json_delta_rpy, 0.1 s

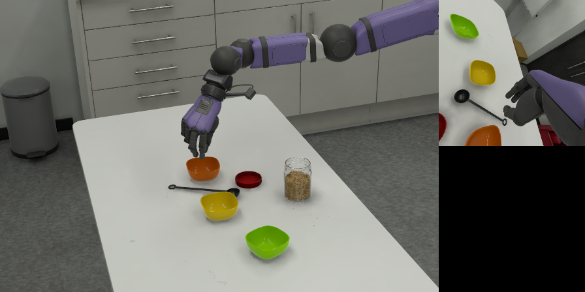R 746 0 125, 12 -12 -99, 68 74 0, 14, tips 15 33 122, 24 62 123, 6 62 122, -9 31 78, -18 32 70. Camera 1121 1599 971, -23 -86 -45, -96 27 -4

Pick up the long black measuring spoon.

{"arm": {"position": {"x": -0.1, "y": 0.0, "z": -8.6}}}
